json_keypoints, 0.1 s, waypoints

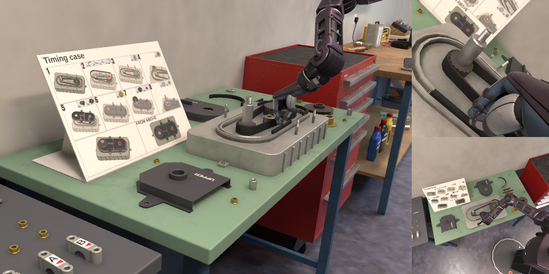R 522 -153 95, 1 0 -100, 72 -69 1, 0, tips 13 36 104, 20 43 105, 5 41 104, -9 35 50, -18 34 45. Base. Camera 1012 963 455, -23 -91 -33, -97 22 7
{"arm": {"points": [521.3, -152.5, 214.9, 514.9, -145.9, 94.9, 529.4, -159.7, 95.0], "thumb": [13.4, 36.5, 103.9], "index": [20.0, 43.2, 104.8], "middle": [5.2, 40.5, 104.2], "ring": [-8.7, 34.5, 49.5], "little": [-18.1, 33.7, 45.0]}, "base": [0.0, 0.0, 0.000]}

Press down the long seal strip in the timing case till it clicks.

{"arm": {"points": [516.2, -173.7, 243.8, 506.2, -163.9, 123.8, 526.7, -183.3, 123.9], "thumb": [12.4, 27.5, 104.4], "index": [20.5, 51.9, 105.4], "middle": [5.2, 51.6, 105.2], "ring": [-8.6, 34.0, 53.1], "little": [-18.0, 33.1, 47.5]}, "base": [0.3, 0.0, 0.000]}
